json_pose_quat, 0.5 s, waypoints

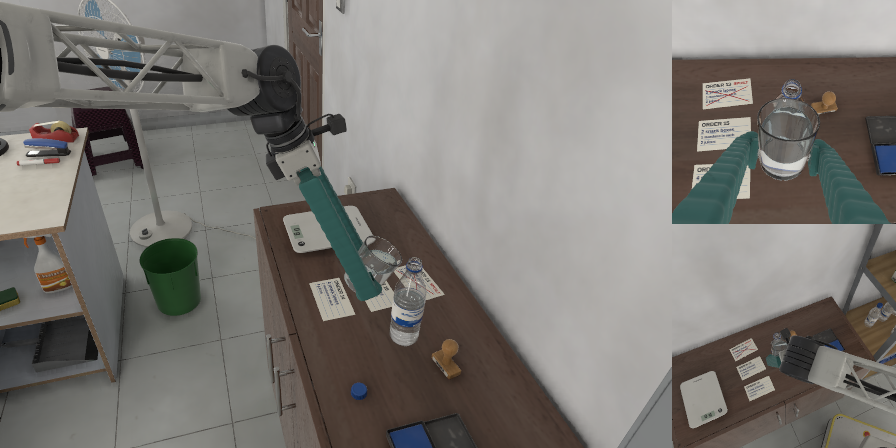R 676 -213 201, 25 -33 -91, -81 -59 -1, 73. Camera 23 -495 829, 71 37 -59, 48 -88 2
{"arm": {"position": [0.676, -0.213, 0.201], "rotation": [0.091, 0.872, -0.442, 0.191], "gripper": 0.073}}

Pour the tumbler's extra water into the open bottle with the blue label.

{"arm": {"position": [0.690, -0.233, 0.218], "rotation": [0.064, 0.883, -0.448, 0.123], "gripper": 0.064}}
